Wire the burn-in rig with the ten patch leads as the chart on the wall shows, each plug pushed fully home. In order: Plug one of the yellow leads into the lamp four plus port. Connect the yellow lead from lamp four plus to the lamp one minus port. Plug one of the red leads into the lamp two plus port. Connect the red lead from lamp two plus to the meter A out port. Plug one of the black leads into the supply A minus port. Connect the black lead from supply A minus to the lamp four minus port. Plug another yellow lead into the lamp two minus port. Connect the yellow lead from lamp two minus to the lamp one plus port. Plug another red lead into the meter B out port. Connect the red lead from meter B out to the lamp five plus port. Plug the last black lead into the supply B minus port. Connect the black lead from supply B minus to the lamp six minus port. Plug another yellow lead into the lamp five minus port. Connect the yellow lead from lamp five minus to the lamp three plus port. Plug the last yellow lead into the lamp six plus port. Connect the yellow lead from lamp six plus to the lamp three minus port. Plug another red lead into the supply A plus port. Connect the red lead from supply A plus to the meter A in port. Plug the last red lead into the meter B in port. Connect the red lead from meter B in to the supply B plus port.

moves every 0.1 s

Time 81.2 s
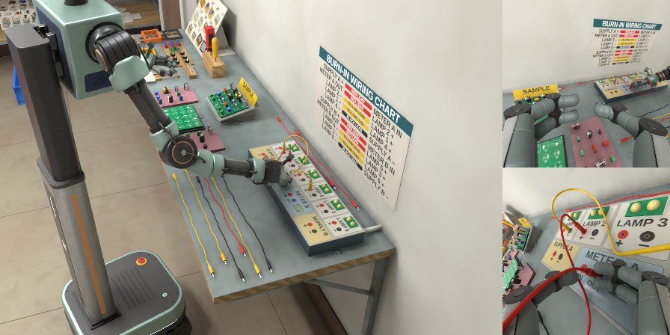C536 R529778630515558580567554449018t500481630i512517631m488517631e450711563 L431717712594533499499500400018t500518630i512483630m488483630e302710686

R498497496
R498494494
R496485487
R492475479
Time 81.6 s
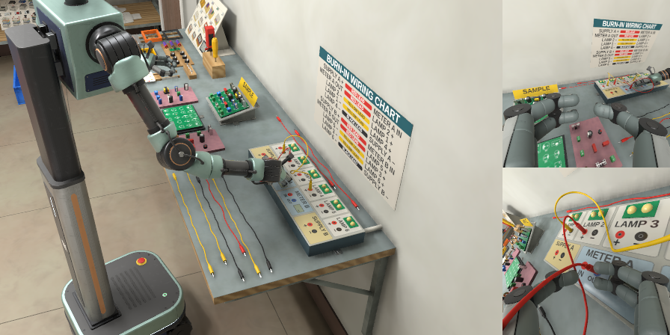C536 R528775627515558580567554449018t500481630i512517631m488517631e449711559 L431717712594533499499500400018t500518630i512483630m488483630e302710686

R485468471495500499500
R479466467489499498500
R477473471480498497500
R479483476471497497500
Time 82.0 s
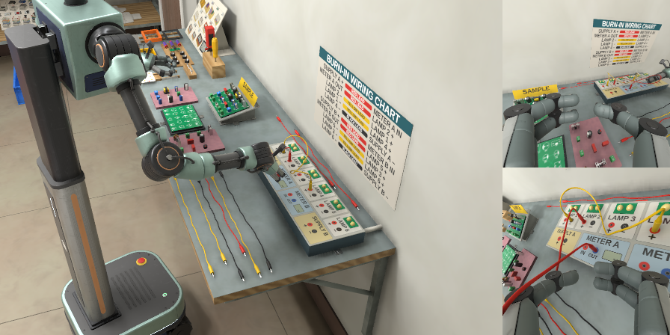C536 R520763613516573566569539439018t500482630i512517630m488517631e443703538 L431717711594533499498500400018t500518630i512483630m488483630e302710686

R482491479465497497500
R485495475460497497500t500501499
R488500468458497498500
R491503462457496499500
